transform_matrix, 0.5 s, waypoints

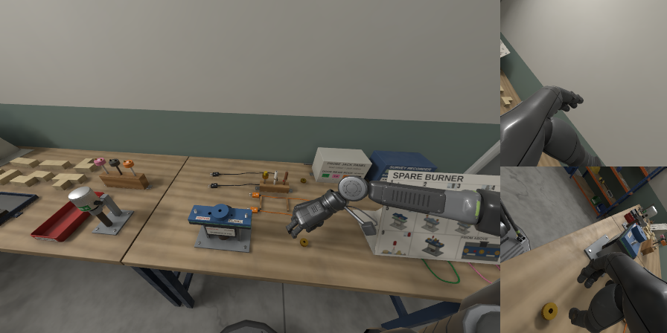R 326 -271 904, 13 3 -99, 0 100 3, 40, tips 15 19 124, 24 74 125, 6 74 125, -10 40 66, -22 39 60. L 331 183 1448, 71 -70 -8, -70 -68 -19, 96, tips 15 12 123, 21 -106 124, 4 -106 125, -13 -107 122, -28 -104 102. Base. Head -15 38. Camera 82 -23 1428, 75 -20 -63, -26 -97 0
right matrix: -0.991 0.004 0.132 0.326 0.008 1.000 0.029 -0.271 -0.132 0.030 -0.991 0.904; gripper: 0.040; thumb: 0.015 0.019 0.124; index: 0.024 0.074 0.125; middle: 0.006 0.074 0.125; ring: -0.010 0.040 0.066; little: -0.022 0.039 0.060
left matrix: -0.081 -0.704 0.705 0.331 -0.195 -0.683 -0.704 0.183 0.977 -0.195 -0.082 1.448; gripper: 0.096; thumb: 0.015 0.012 0.123; index: 0.021 -0.106 0.124; middle: 0.004 -0.106 0.125; ring: -0.013 -0.107 0.122; little: -0.028 -0.104 0.102
base: 0.000 0.000 0.000
head: -0.262 0.662

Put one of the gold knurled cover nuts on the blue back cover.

right matrix: -1.000 0.007 -0.001 0.318 0.007 1.000 -0.002 -0.296 0.001 -0.002 -1.000 0.860; gripper: 0.039; thumb: 0.015 0.020 0.125; index: 0.024 0.074 0.126; middle: 0.007 0.074 0.126; little: -0.021 0.039 0.059
left matrix: -0.082 -0.704 0.706 0.331 -0.196 -0.683 -0.703 0.183 0.977 -0.196 -0.082 1.448
